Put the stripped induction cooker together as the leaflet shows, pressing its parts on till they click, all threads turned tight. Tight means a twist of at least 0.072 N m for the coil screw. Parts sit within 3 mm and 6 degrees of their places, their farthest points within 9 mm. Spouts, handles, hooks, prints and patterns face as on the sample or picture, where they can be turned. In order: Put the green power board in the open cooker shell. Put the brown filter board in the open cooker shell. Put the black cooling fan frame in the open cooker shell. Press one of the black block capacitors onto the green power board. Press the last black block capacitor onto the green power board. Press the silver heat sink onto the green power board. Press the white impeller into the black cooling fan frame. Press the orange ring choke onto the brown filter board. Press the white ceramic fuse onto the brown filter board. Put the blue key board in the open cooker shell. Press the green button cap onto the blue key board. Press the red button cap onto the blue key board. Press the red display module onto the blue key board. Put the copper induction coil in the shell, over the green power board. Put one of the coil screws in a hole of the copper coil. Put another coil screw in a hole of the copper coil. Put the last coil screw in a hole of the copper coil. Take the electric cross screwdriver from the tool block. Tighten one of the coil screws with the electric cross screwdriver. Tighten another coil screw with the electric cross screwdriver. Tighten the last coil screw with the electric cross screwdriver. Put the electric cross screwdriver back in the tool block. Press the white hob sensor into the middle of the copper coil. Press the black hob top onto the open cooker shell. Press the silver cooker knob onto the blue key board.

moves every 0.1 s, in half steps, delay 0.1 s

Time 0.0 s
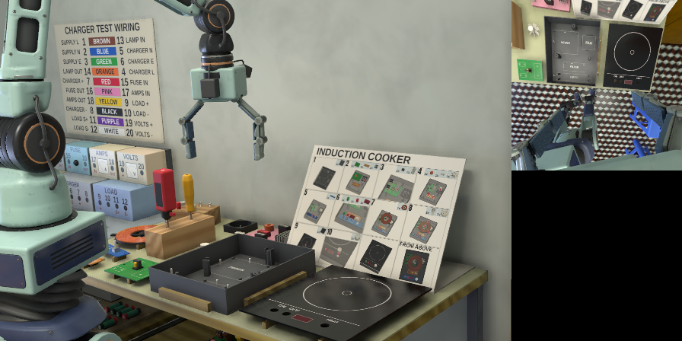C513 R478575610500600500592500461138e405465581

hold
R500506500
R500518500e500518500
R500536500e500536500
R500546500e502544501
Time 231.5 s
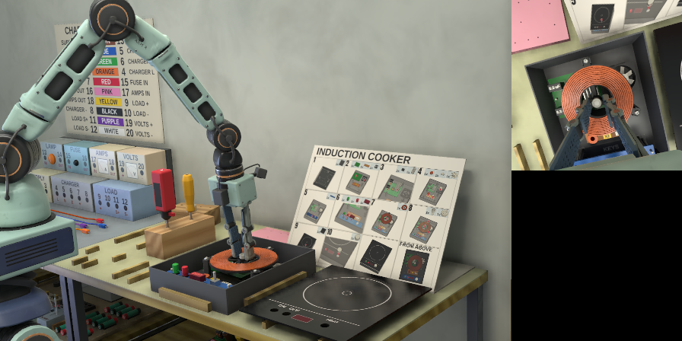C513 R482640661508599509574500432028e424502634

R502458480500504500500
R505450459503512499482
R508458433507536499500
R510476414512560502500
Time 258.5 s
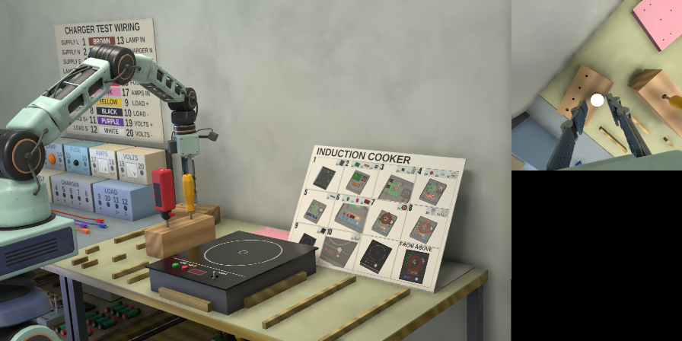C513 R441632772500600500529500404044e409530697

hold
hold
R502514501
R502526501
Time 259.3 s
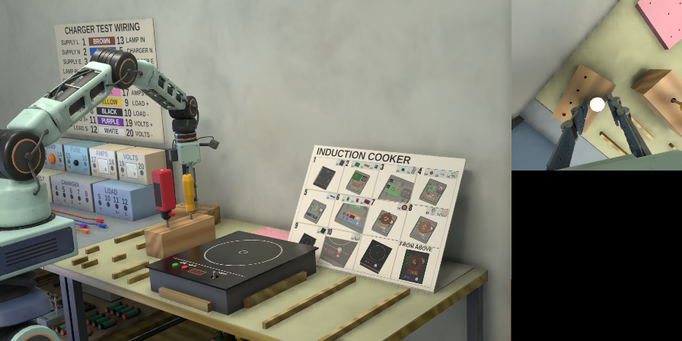C513 R442639772500600500529500404044e410532698

R500500500
R500498500500500500476
hold
hold
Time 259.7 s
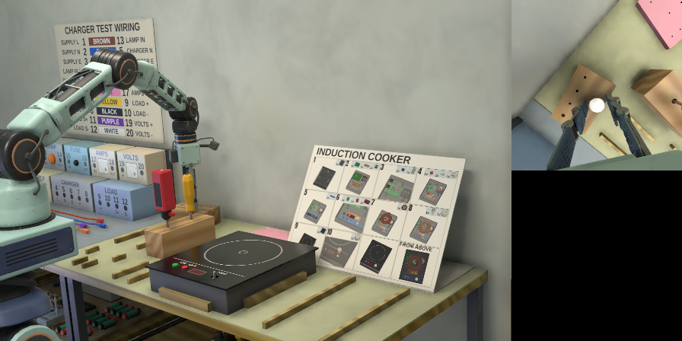C513 R442639771500600500529500404033e410533698

hold
hold
hold
hold
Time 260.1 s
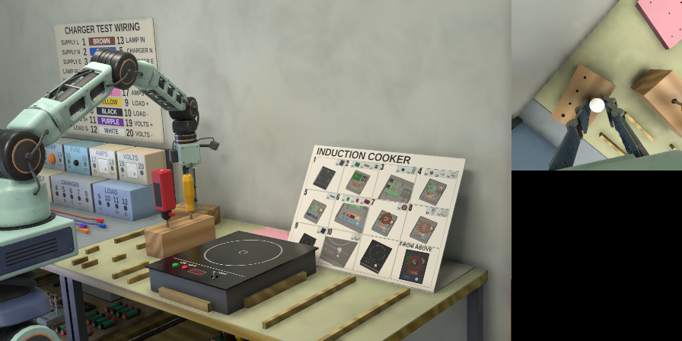C513 R442639771500600500529500404030e410533698

hold
R500490500
R503476495
R517466475500498500500
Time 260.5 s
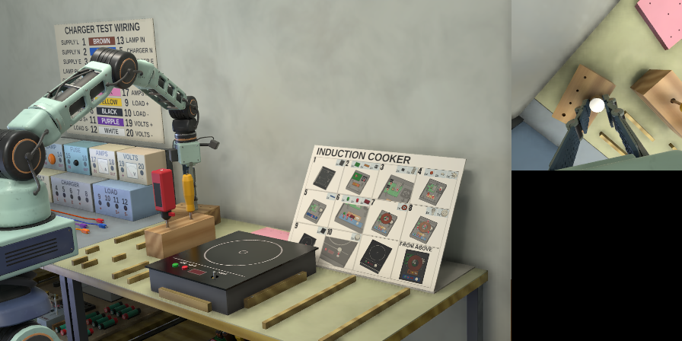C513 R442637771500600500529500404029e410532698

R531462453499496502500e521460459
R546470432499492502500
R557482415500490500500
R557494413500490500500
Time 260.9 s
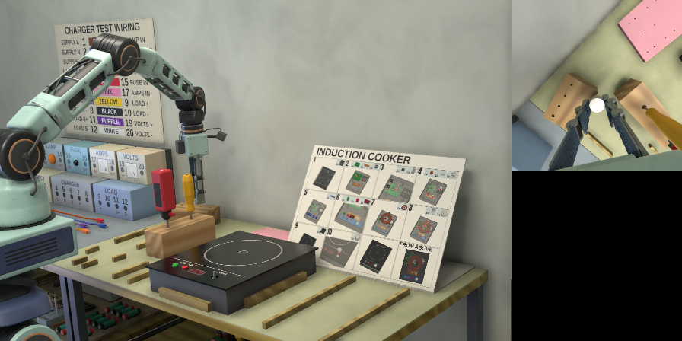C513 R450630760500600500534500406029e414524690

R559498409499490502500
R559500412499490502500
R561498408500490500500
R556498410498490499500
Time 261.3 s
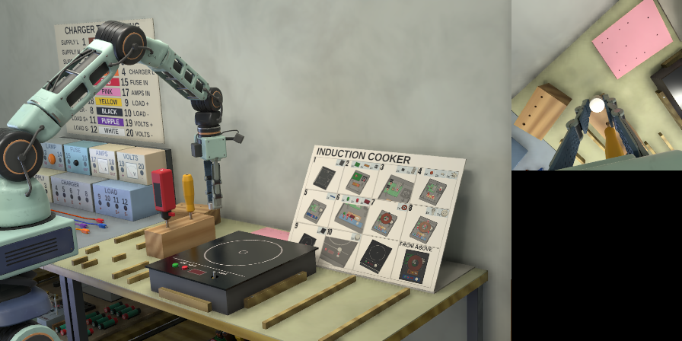C513 R462630740499600501541501409029e420517677

R557498408498490499500
R553500403498490499500
R545498404500490500500
R536498401500490500500e515482437
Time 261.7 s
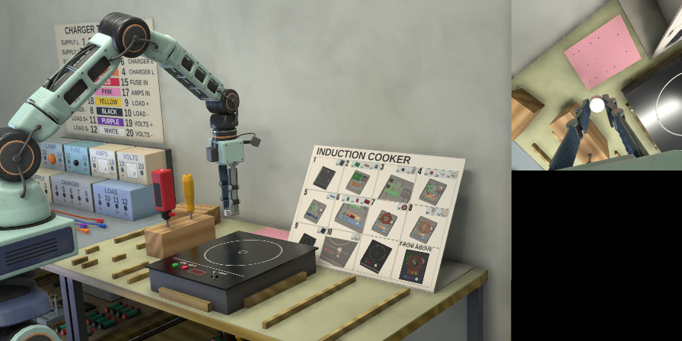C513 R475630717500600501549501413029e425511663

R532498396498490499500
R521500395497490501500
R515498393497488501500
R507498394500488500500
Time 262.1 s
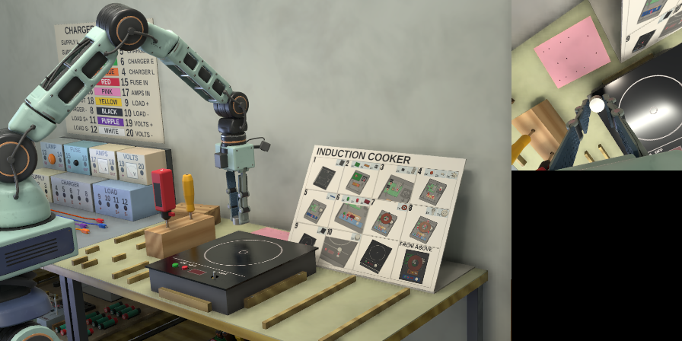C513 R480630697500600500555500416029e426508652

R501498393500490500500
R491498394499490502500
R484500394497490501500
R480500394498490499500
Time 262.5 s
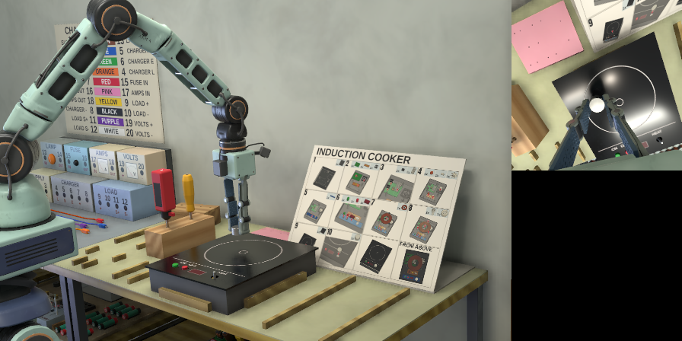C513 R479629673500600500562500421029e423502639

R477498395500490500500
R476498397499492502500
R477498395499492502500e476482445
R476500397499490502500
